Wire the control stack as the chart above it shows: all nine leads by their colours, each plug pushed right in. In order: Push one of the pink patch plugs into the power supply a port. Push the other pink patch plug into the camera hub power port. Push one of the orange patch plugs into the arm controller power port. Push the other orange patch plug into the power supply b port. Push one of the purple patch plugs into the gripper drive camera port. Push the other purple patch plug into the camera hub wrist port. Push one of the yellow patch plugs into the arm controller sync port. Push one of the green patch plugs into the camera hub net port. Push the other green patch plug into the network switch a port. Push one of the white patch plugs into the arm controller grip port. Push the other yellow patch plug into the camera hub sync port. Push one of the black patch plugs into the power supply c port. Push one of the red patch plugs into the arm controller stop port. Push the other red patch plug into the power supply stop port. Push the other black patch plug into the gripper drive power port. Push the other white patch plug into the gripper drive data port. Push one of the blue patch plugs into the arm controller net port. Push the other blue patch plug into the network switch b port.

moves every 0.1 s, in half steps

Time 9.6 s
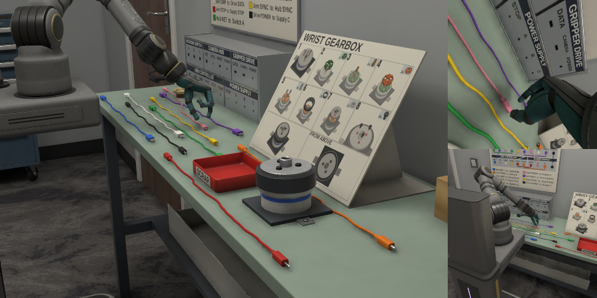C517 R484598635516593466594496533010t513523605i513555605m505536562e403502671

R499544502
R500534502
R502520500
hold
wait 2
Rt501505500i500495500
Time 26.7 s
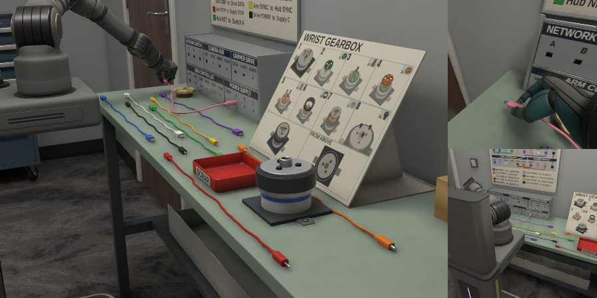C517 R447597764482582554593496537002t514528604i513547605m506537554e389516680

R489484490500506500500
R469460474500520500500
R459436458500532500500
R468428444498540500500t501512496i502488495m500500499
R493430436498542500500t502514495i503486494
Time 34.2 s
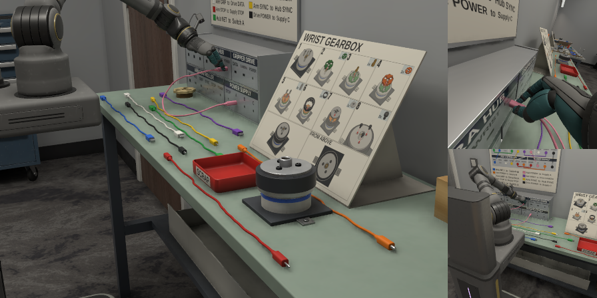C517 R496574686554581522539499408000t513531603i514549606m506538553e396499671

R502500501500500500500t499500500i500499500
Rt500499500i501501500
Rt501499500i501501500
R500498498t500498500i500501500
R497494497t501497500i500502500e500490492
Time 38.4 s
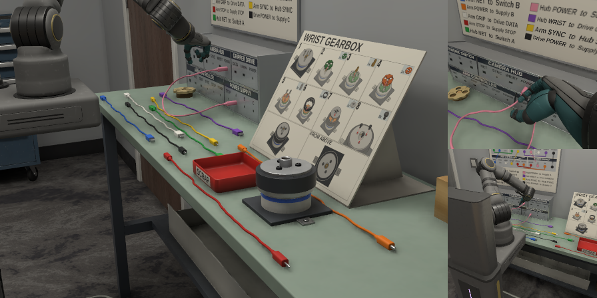C517 R479566674483582555592493539010t512523605i513556605m506536562e402489657

B490471500
B494483500
hold
hold
hold
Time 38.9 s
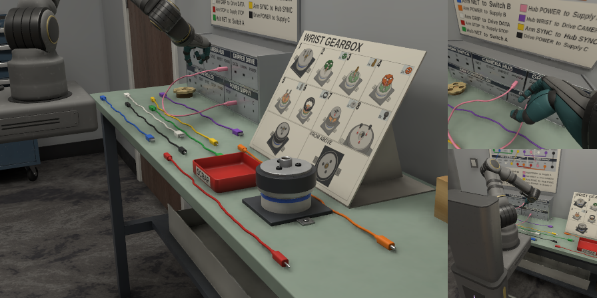C517 R479566665483582555592493539010t512523605i513556605m506536562e402489649

hold
R516506457
R532516418
R543522389e587526485
R545522386e592534480
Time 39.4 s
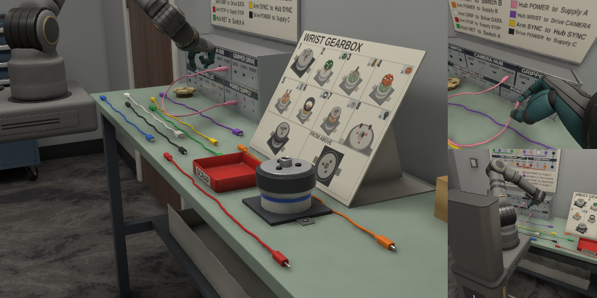C517 R484568653483582555592493538010t512523605i513556605m506536562e411491647

R543520387e592538472
R545520386e590538462
R542522385e588540454
R543522387e583542445
R543522387e580544438
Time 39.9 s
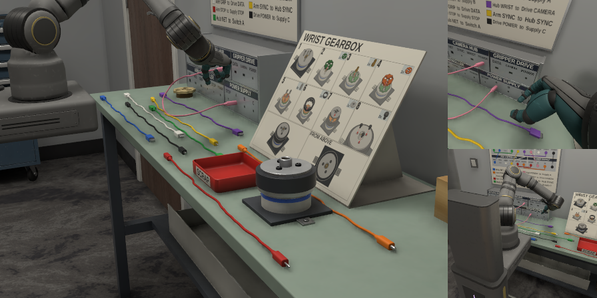C517 R494573627483582555592493539010t512523605i513556605m506536562e432500639

R545522386e573546429
R543520387e566548424
R543520387e559550418
R543522389e551550412
R543524389e543552405
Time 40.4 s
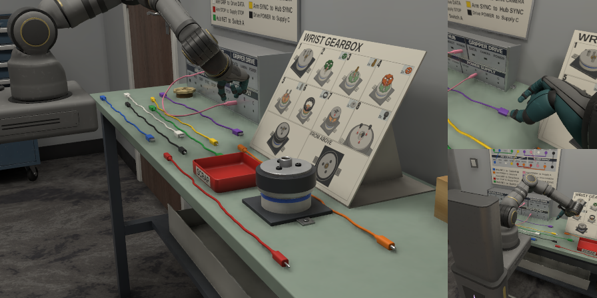C517 R504578601483582555592493539010t512523605i513556605m506536562e447511621

R540530394e535556405
R536538401
R532552412
R529558425
R523552443
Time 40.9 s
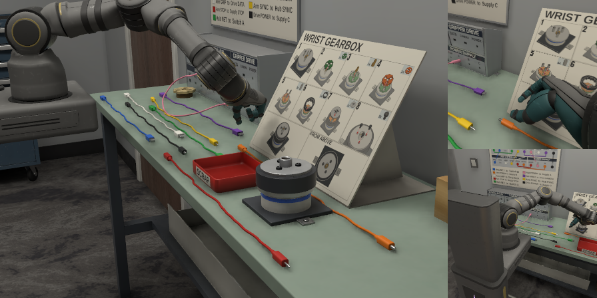C517 R512588579482582555592494539010t512523605i513556605m506536562e453525599

R516538463
R510520481
hold
R502500500500500500500
hold
hold
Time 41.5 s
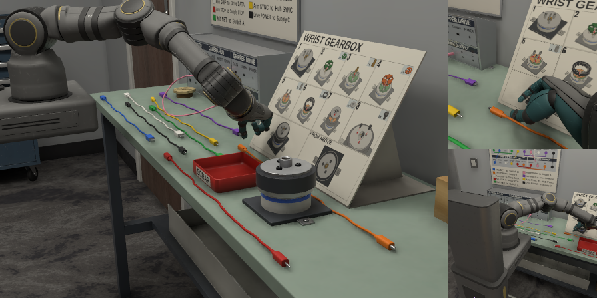C517 R514593574483582555592493539010t512523605i513556605m506536562e452531592

R490516519
R480530538500502498500
R476542545
R480540536500502500500
R486538520
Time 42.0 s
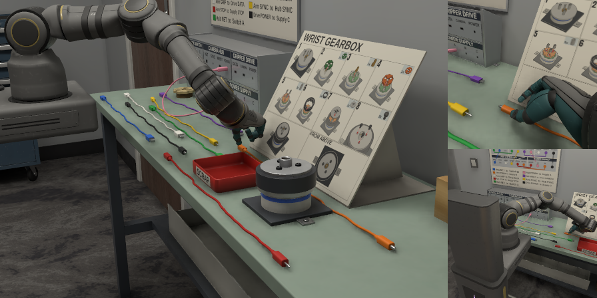C517 R510599580484582555592493538010t512523605i513556605m506536562e453530599

R494532510
R494522501499500504500
R493510496497500505500
R491504496
R496502499499500502500
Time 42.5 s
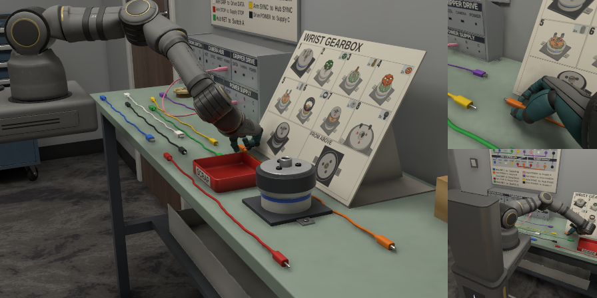C517 R509604581482582554592495538007t514526604i513556605m506536562e453532599

Rt498496501
Rt498495501
Rt498495501
Rt498494501
R498502499t498502501i500495500
